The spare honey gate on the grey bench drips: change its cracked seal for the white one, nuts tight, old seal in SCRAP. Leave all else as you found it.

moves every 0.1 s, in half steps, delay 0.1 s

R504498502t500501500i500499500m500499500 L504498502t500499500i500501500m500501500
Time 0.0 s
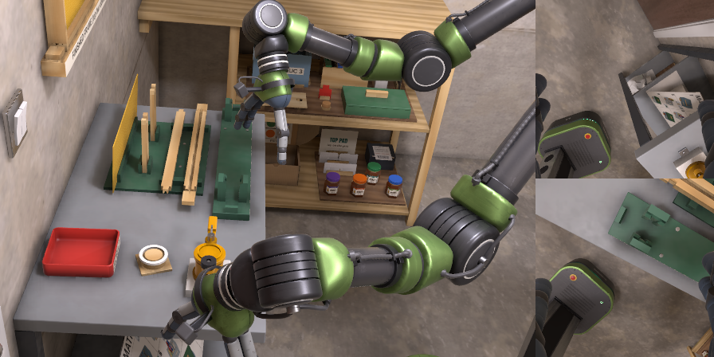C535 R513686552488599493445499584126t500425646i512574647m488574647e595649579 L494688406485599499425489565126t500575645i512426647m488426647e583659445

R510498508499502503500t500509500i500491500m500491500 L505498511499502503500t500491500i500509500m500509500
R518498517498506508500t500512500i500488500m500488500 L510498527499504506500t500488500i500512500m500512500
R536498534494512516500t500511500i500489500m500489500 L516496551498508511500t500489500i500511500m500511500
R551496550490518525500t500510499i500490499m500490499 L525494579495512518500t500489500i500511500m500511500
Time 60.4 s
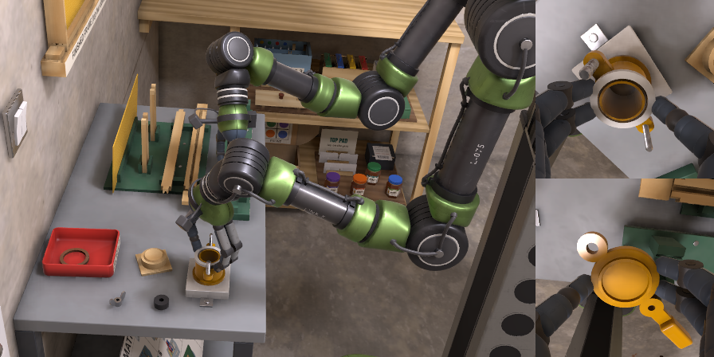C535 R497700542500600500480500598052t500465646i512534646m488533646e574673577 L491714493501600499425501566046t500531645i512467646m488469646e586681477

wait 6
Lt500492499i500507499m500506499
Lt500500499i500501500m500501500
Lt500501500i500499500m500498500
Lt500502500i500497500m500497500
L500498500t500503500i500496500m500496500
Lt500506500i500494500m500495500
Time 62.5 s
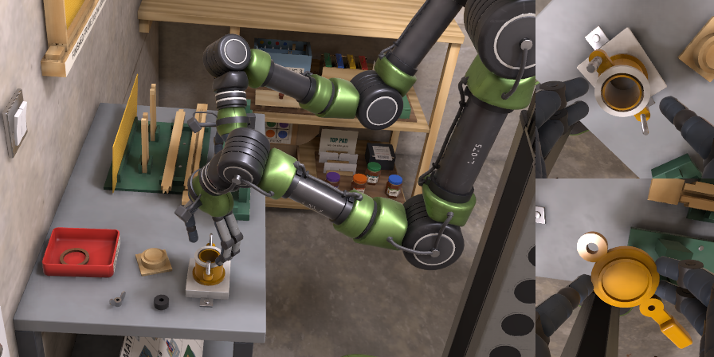C535 R497700538500600500474500596052t500465646i512534646m488533646e573672575 L489707492500600499426501567062t500540646i512461646m488461647e585681477

R492502417501458502500 L404474431500532500500
R491502411501454502500 L390498421502532499500
R492502410502454499500 L388516418501528502500
R492500410502454499500 L391528418501520502500
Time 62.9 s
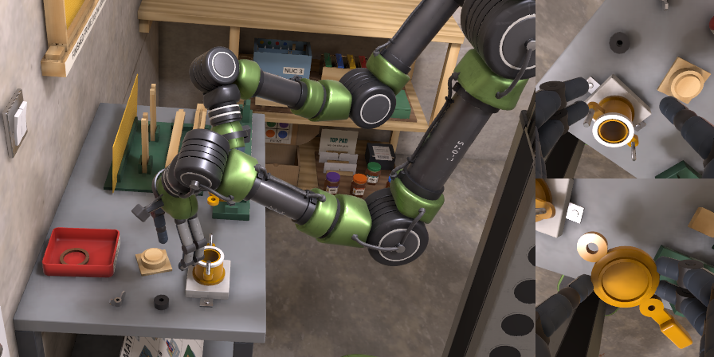C535 R495701525499600502451498587052t500465646i512534646m488533646e566668569 L473704481501600500438500578062t500540646i512461646m488461647e568678475

R493500412502454499500 L395538422
R493500412500454500500 L406538432
R493502412500454500500 L425534446
R493506414501458502500 L448524464
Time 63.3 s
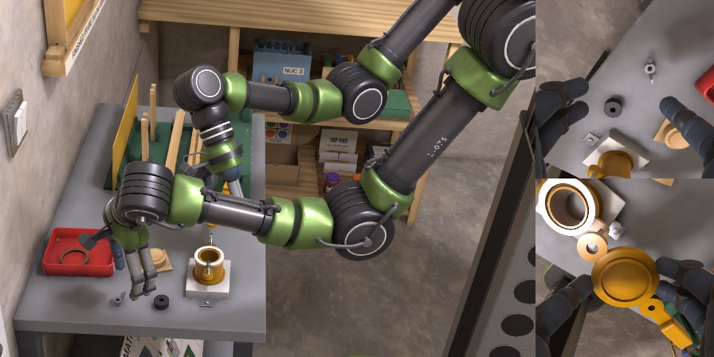C535 R493701510500600503430498571052t500465646i512534646m488533646e559660560 L456710468500600501443500582062t500540646i512461646m488461647e551671469

R493512419501468502500 L474512481
R495516429500480500500
R498520442
R500516460
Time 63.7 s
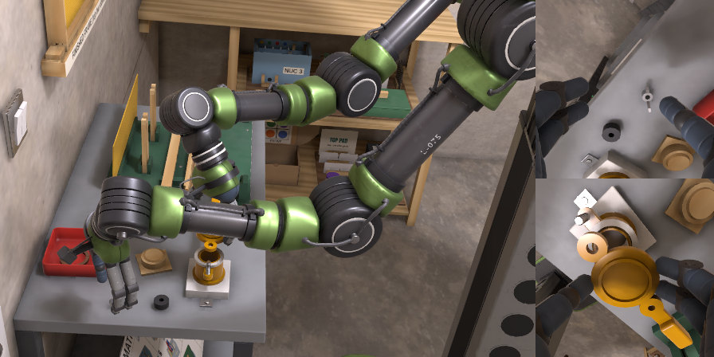C535 R491704496499600503418498558052t500465646i512534646m488533646e553651550 L451713464500600500443500582062t500540646i512461646m488461647e545668467

R500510478
L502498503
hold
hold
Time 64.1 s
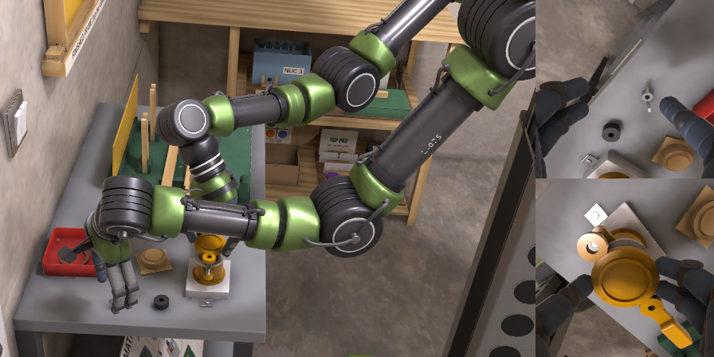C535 R491706492499600503418498557052t500465646i512534646m488533646e551646546 L451712464500600500443500582062t500540646i512461646m488461647e545668467

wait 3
R503500501499500498500
R503502501500500496500
R503504501
R502506503
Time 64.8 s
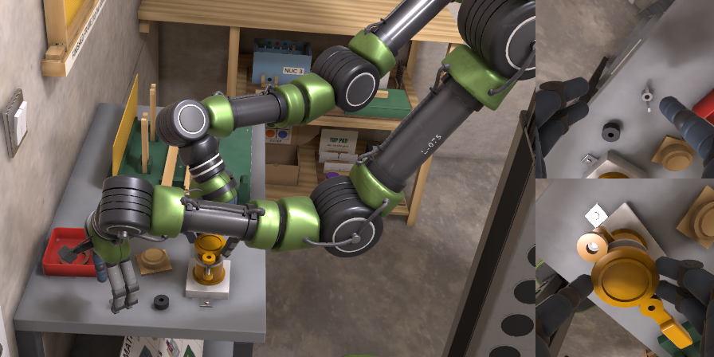C535 R491706492500600503418499557052t500465646i512534646m488533646e550646546 L451712465500600500443500582062t500540646i512461646m488461647e545668467

R504510502
R504514502
R504516502
R504518502
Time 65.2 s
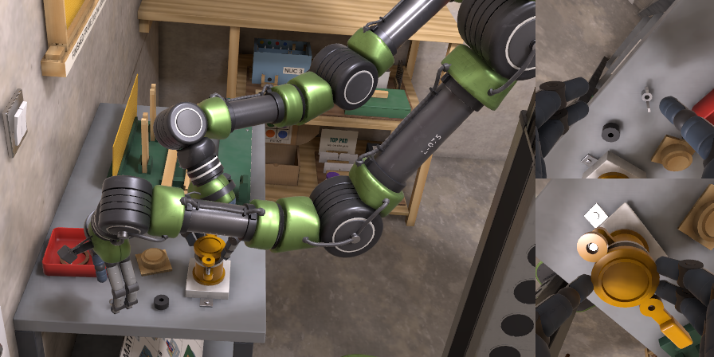C535 R491708492501600503418500558052t500465646i512534646m488533646e550645546 L451712465500600500443500582062t500540646i512461646m488461647e545668467

R504516502
R504516502
R502512503
R504510502
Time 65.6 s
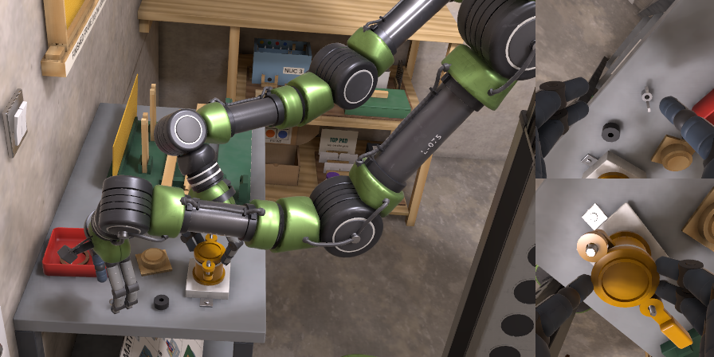C535 R491711492501600503418500558052t500465646i512534646m488533646e549645546 L451712465500600500443500582062t500540646i512461646m488461647e545668467

hold
R504498502
hold
hold
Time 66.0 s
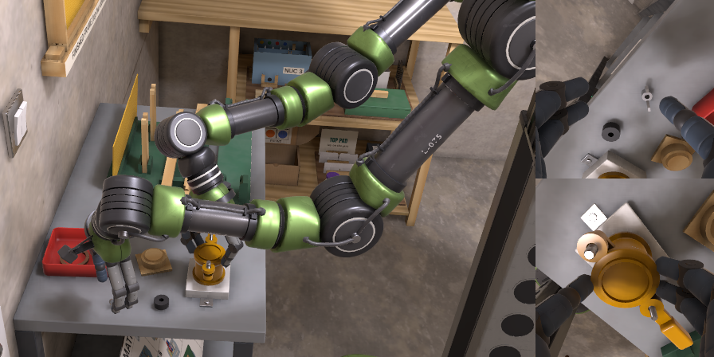C535 R491712492501600503418500557052t500465646i512534646m488533646e549644546 L451712465500600500443500582062t500540646i512461646m488461647e545668467

hold
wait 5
Rt500513498i500490498m500491498 Lt500496500i500504500m500504500
Rt500504500i500497500m500497500 Lt500489500i500511500m500511500
Rt500499500i500501500m500501500 Lt500496500i500503500m500503500
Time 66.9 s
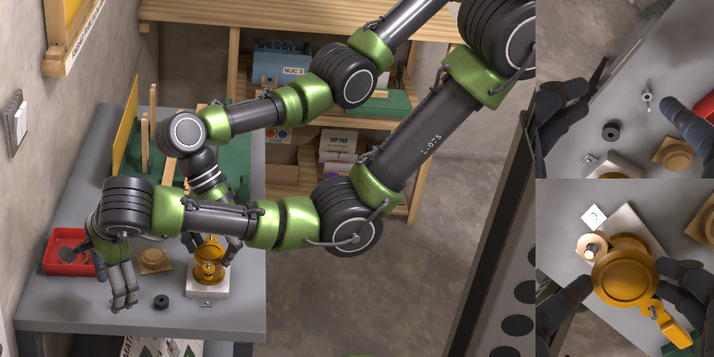C535 R491712492501600503418500557052t500465646i512534646m488533646e549644546 L451712465500600500443500582061t500539646i512461646m488461647e545668467

Rt500498500i500502500m500502500 Lt500498500i500502500m500502500
Rt500497500i500503500m500503500 Lt500498500i500501500m500501500
Rt500496500i500504500m500504500 Lt500491498i500507499m500507499
Rt500493500i500507500m500507500 Lt500497500i500503500m500504500
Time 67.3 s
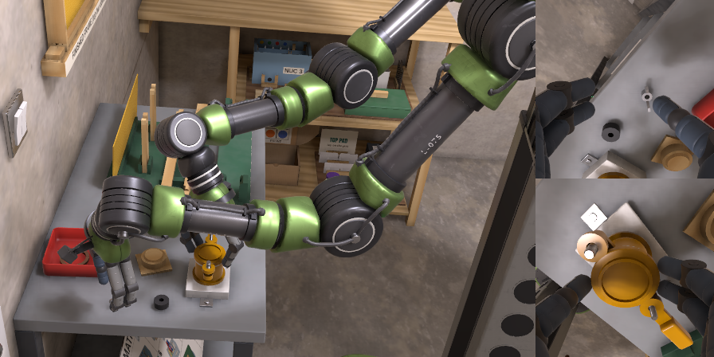C535 R491712492501600503418500557057t500462646i512537646m488536647e549644546 L451712465500600500443500582049t500533646i512467647m488467647e545668467

Lt500498500i500502500
Ri500504500 Lt500493499i500506499m500506499
Rt500499500 Lt500498500i500502500m500502500
R501494502 Lt500501500m500501500
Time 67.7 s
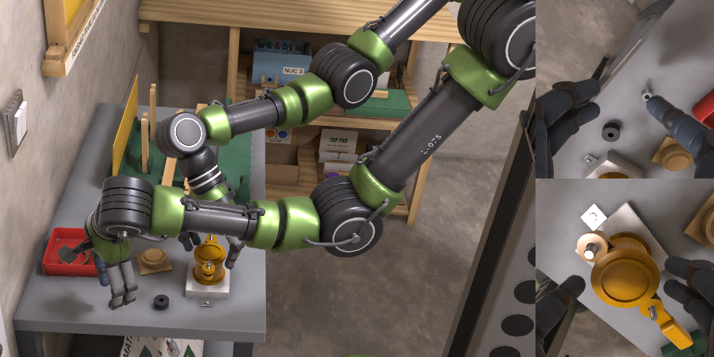C535 R491712492501600503418500557069t500456646i512543646m488542647e549644546 L451712465500600500443500582037t500526645i512472646m488472646e545668467

R501474502
R503448505498500501500 L502498503
R506428525494504506500 L501504513500494500500
R510422548491510513500 L502510525500486500500
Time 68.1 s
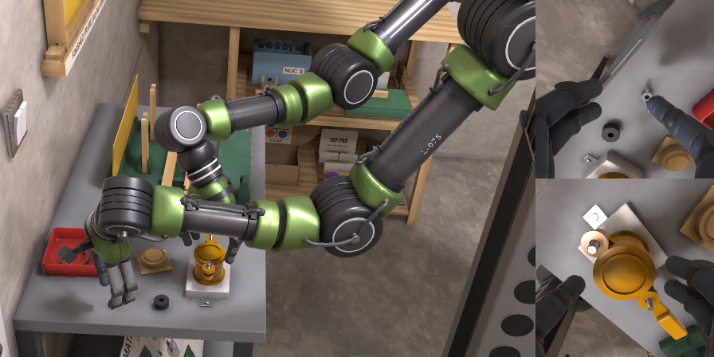C535 R491707492501600502418499558069t500456646i512543646m488542647e550645546 L451713465500600500443500582039t500529645i512473646m488472647e545668467

R515436578487518520500 L502516539500476500500
R520454599483524525500 L499520550500470500500
R523472614480526527500 L499520550500470500500
R522478616479526530500 L500518540499476503500
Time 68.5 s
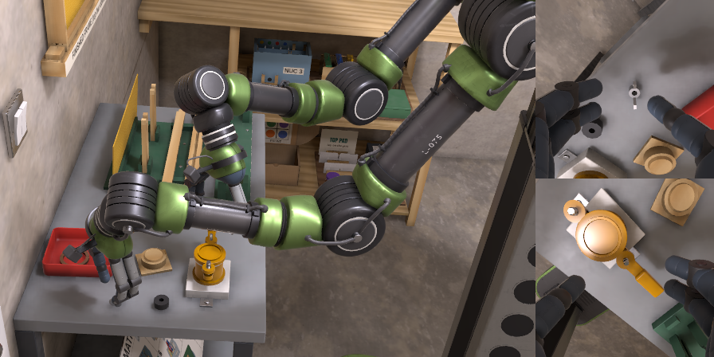C535 R492697504489599495425495566069t500456646i512543646m488542647e558658556 L450716471500600500433500574039t500529645i512473646m488472647e547669469

R521480615477528531500 L500510526499484503500
R520480613477528531500
R522482612477528531500
R521482615480526532500 L503498501
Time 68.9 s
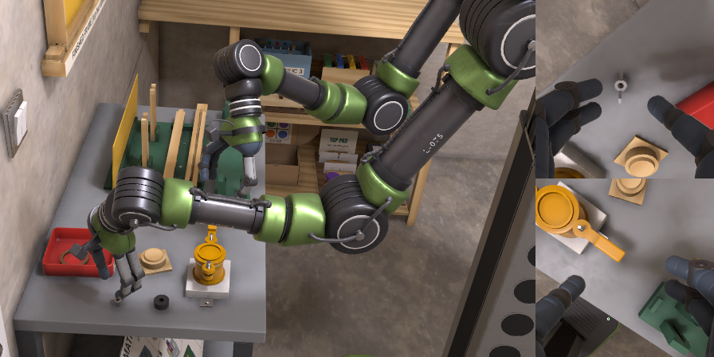C535 R495694522470594485437492577069t500456646i512543646m488542647e574672570 L450718475499600500426499568039t500529645i512473646m488472647e549670472

R521482615480526532500 L503498501500500500500
R520482613479528530500
R520482613479528530500
R520482613479528530500
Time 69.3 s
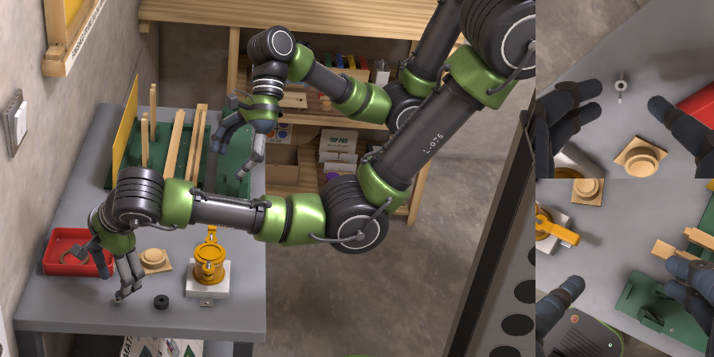C535 R498691541452585480451493587069t500456646i512543646m488542647e591679581 L450718475499600500426499567039t500529645i512473646m488472647e549670472

R519482611480526532500
R519482607480526532500
R515484595482524528500
R515488578485520521500
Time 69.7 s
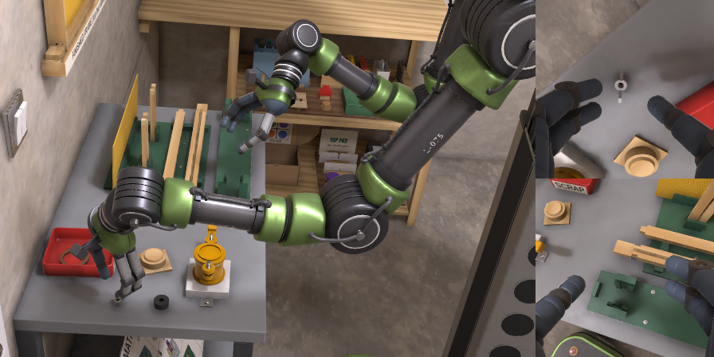C535 R500688559435573479466496594069t500456646i512543646m488542647e608682585 L450717475499600500426499567039t500529645i512473646m488472647e549670472

R511492557489514516500
R507494541493510512500
R505496523
R503496512498504504500
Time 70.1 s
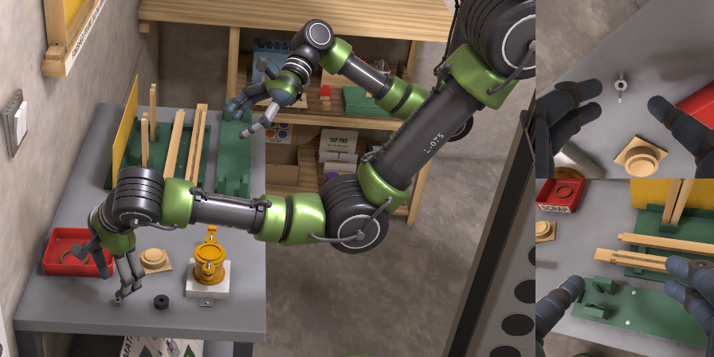C535 R502686569427565480474500597069t500456646i512543646m488542647e617682585 L450717475499600500426499567039t500529645i512473646m488472647e549670472

hold
R503500501
hold
hold
hold
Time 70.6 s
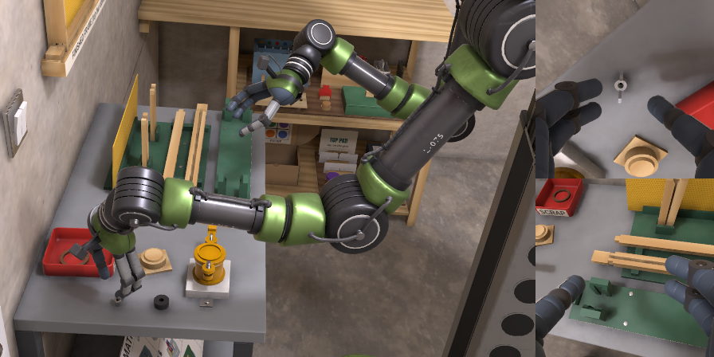C535 R502686570426564481475500597069t500456646i512543646m488542647e618682584 L450718475499600500426499567039t500529645i512473646m488472647e549670472

L504520500500498500500t500497500i500503500m500503500
L504542500499496498500t500496500i500504500m500505500
L504556500t500496500
L503554501t500496500i500504500m500505500
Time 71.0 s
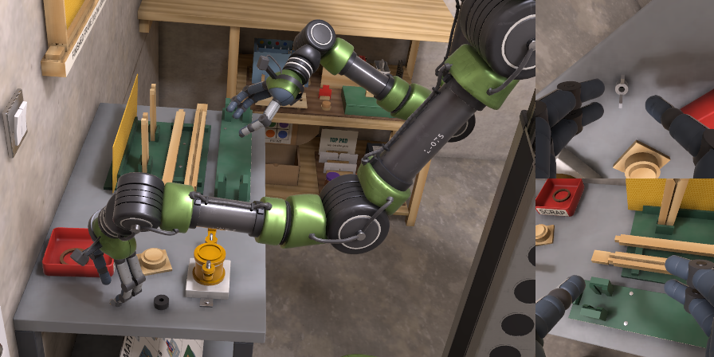C535 R502686569426564481475500597069t500456646i512543646m488542647e619682584 L450722475500600500425500567034t500526645i512475646m488475647e549670472

L503536501t500499500i500501500m500501500
Lt500493498i500505499m500505499
Lt500498500i500501500m500502500
Lt500493498i500505499m500506498
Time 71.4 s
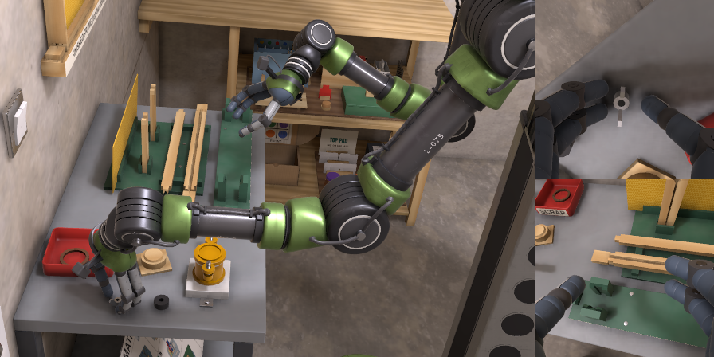C535 R502686569426564481475500597069t500456646i512543646m488542647e619682584 L450727475500600500425500566026t500522644i512478646m488479646e550670472

Lt500489496i500509497m500510497
Lt500488496i500510497m500510497
Lt500505502i500497501m500496501
Lm500492503
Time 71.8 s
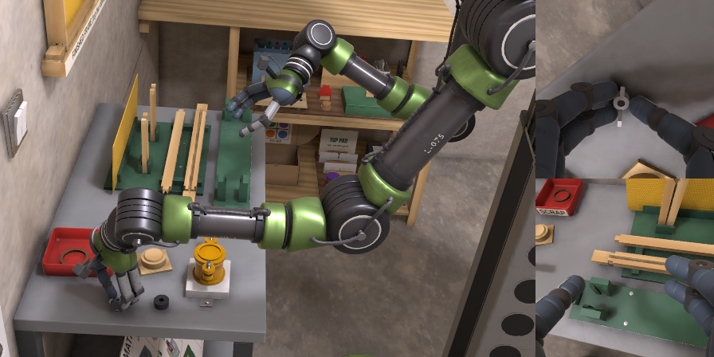C535 R502686569426564481475500597069t500456646i512543646m488542647e619682584 L450728475500600500425500566007t500511641i512487644m488488644e550671472

Lt500511504i500493503
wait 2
Lm500498500
L502500499500496500500t500496500i500505500m500505500
L502502499500492500500
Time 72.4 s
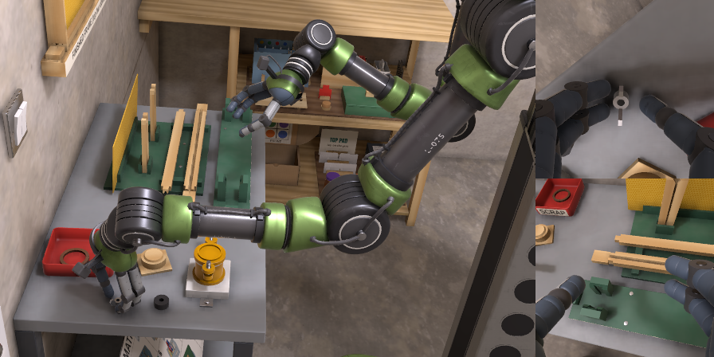C535 R502686569426564481475500597069t500456646i512543646m488542647e619682584 L450727475500600500425500566025t500522645i512479647m488480647e550671472

L501502497501490502500i500505500
Lt500496500i500505500m500505500
L502502499500496500500t500496500i500505500m500505500
Lt500496500i500505500m500505500
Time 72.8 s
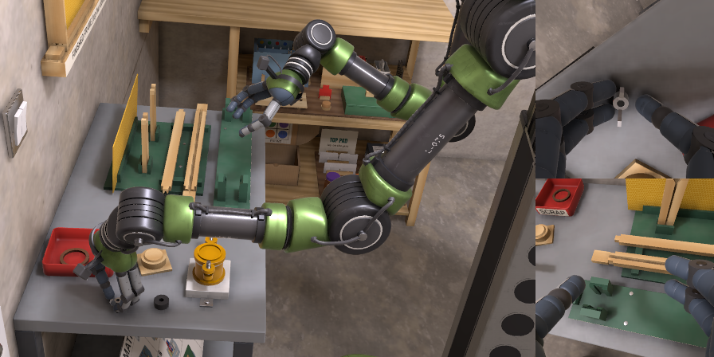C535 R502686570426564481475500597069t500456646i512543646m488542647e618682584 L450727475500600500422500563016t500518645i512484647m488485646e550671472

Lt500496500i500505500m500505500
Lt500496500i500505500m500505500
Lt500496500i500505500m500505500
Lt500501500i500505500m500501500
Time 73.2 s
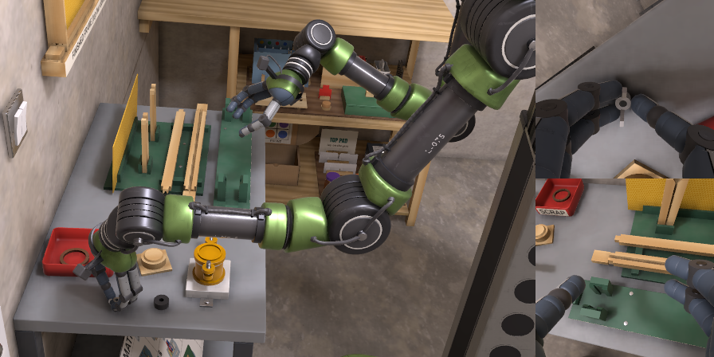C535 R502686570426564481475500597069t500456646i512543646m488542647e618682584 L450727475500600500422500562007t500514645i512490647m488490647e550671472

Lt500497499i500502499m500502499
Lt500492496i500505497m500506497
Lt500487494i500507496m500509496
Lt500487494i500508496m500509496
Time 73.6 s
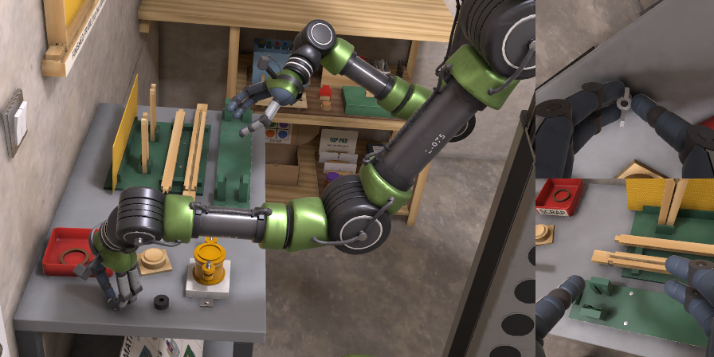C535 R502686570426564481475500597069t500456646i512543646m488542647e618682584 L450727475500600500422500562005t500514645i512492647m488491647e550671472

L503500501t500488495
L503496501
L503484501t500489496m500509496
L503462501
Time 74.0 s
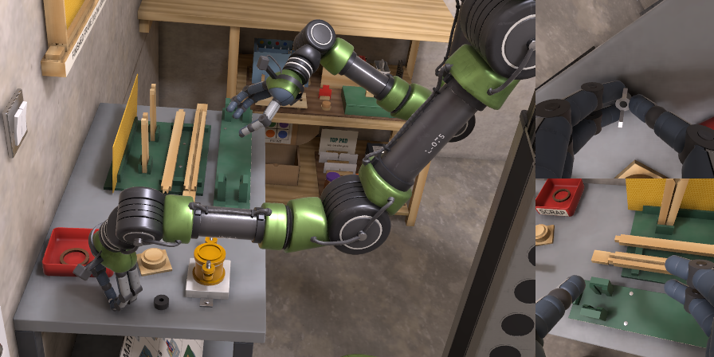C535 R502686570426564481475500597069t500456646i512543646m488542647e618682584 L450727475500600500422500562003t500512644i512492646m488491646e550671472

L509436506500496500500
R503498501 L520414513499490498500
L539402527498482497500
L559396540497476495500
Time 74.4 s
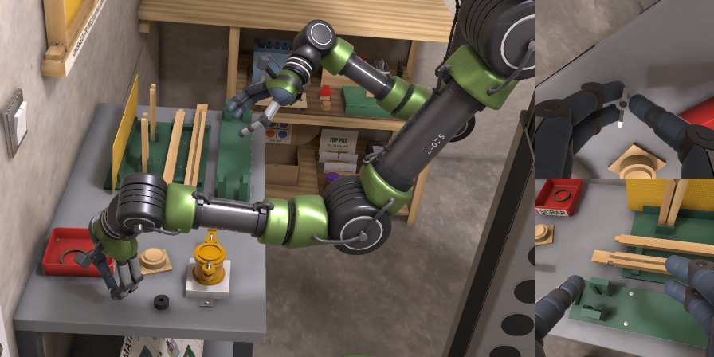C535 R502686569426564481475500597069t500456646i512543646m488542647e619682584 L451719475500600500421500561003t500512644i512492646m488491646e551671472

L579408556497474495500
L598430568497478495500
L611458576
L617480582
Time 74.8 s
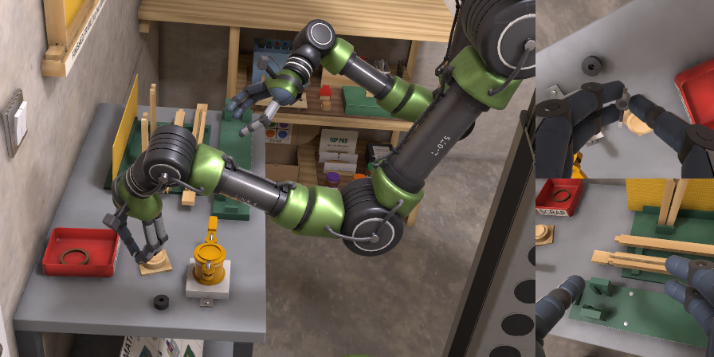C535 R502686569426564481475500597069t500456646i512543646m488542647e618682584 L462704483503600498413503550003t500512644i512492646m488491646e559675476

L618492581
L615498579
L596506564
L566520543
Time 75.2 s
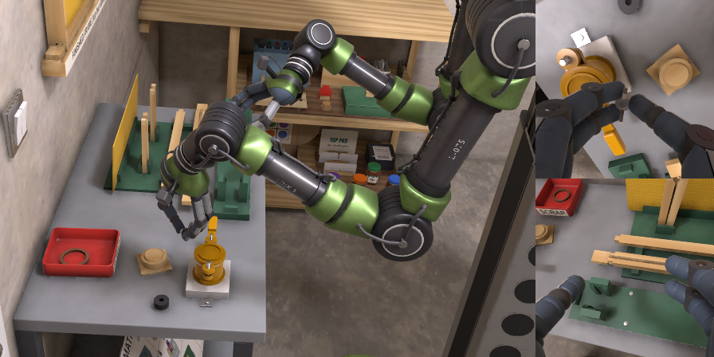C535 R502686570426564481475500597069t500456646i512543646m488542647e618682584 L482701496503600498412504548003t500512644i512492646m488491646e574680479

L534524523
L515520509
hold
hold
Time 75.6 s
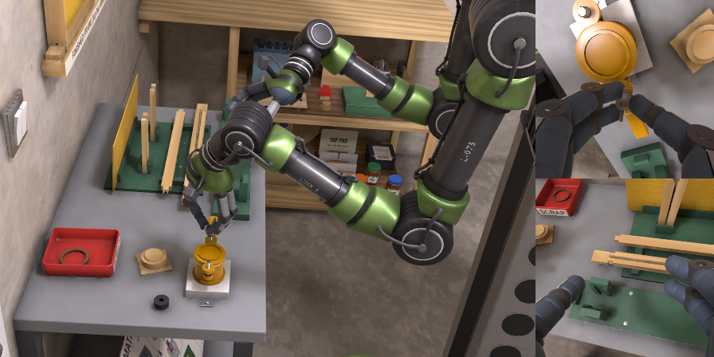C535 R502686570426564481475500597069t500456646i512543646m488542647e618682584 L490705502504600498412504548003t500512644i512492646m488491646e582681479

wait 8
L502500499
hold
hold
L502500499503498498500
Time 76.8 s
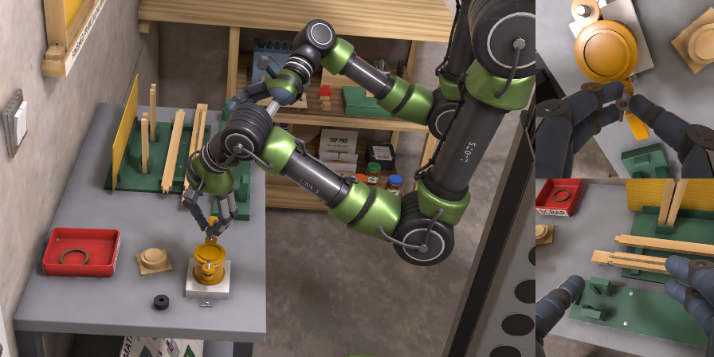C535 R502686570426564481475500597069t500456646i512543646m488542647e618682584 L490705502504600498412504548003t500512644i512492646m488491646e582681479

L503502498507498496500
L503504498
L503508498
L502510499
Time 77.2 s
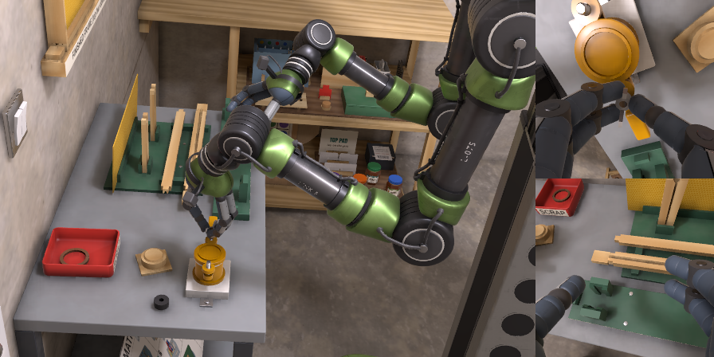C535 R502686570426564481475500597069t500456646i512543646m488542647e618682584 L490706502506600501412505547003t500512644i512492646m488491646e582681479

L502512499
L502510499
L502508499
L502506499
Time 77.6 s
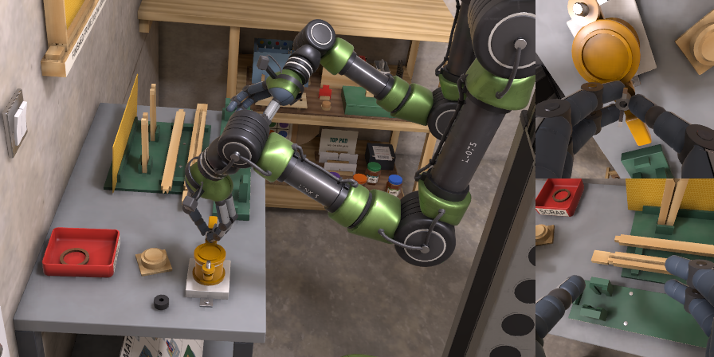C535 R502686570426564481475500597069t500456646i512543646m488542647e618682584 L490708502506600501412505547003t500512644i512492646m488491646e582681479

hold
Lt500490496m500511496
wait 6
Lt500495498i500504498m500506497
Lt500501500i500501500m500501500
Lt500502500i500499500m500498500
Lt500503500i500497500m500497500
Lt500503500i500496500m500496500
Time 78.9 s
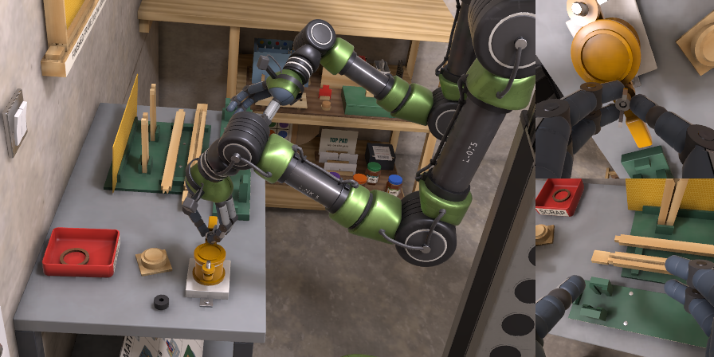C535 R502686570426564481475500597069t500456646i512543646m488542647e618682584 L490708502506600501412505547006t500513645i512491646m488490647e583681479

Lt500508500i500490500m500490500
L503500501t500510501i500487501m500487500
Lm500490500
hold
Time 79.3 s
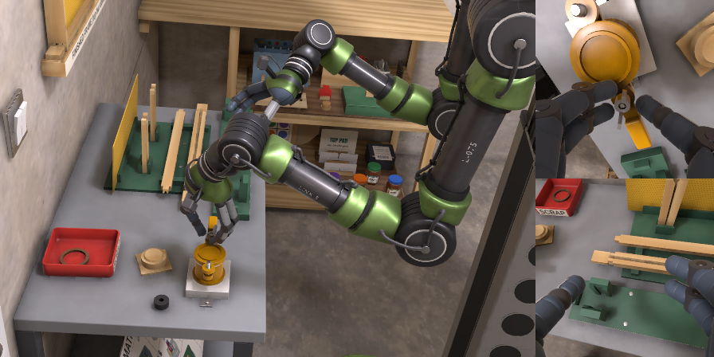C535 R502686570426564481475500597069t500456646i512543646m488542647e618682584 L490709502506600501412505547021t500520645i512483646m488482647e583681478

Li500497500
hold
hold
L504496500498504501500
L511492502499512506500
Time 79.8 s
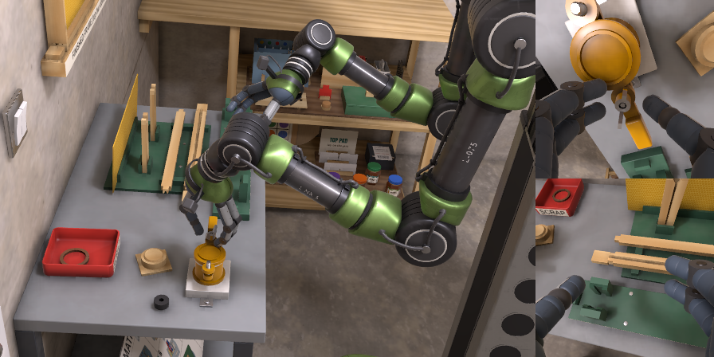C535 R502686570426564481475500597069t500456646i512543646m488542647e618682584 L490709502506600501412505547031t500525646i512476647m488476647e583681478

L518488503500520507500
L521484503501524509500
L529486501501524509500
L540492500502524506500
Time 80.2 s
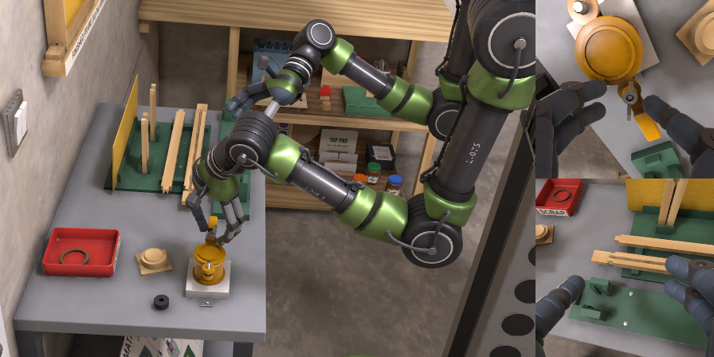C535 R502686570426564481475500597069t500456646i512543646m488542647e618682584 L493707502502600500417501556031t500525646i512476647m488476647e585681478

L546496490499518503500
L543500475500512500500
L528500458
L507500448
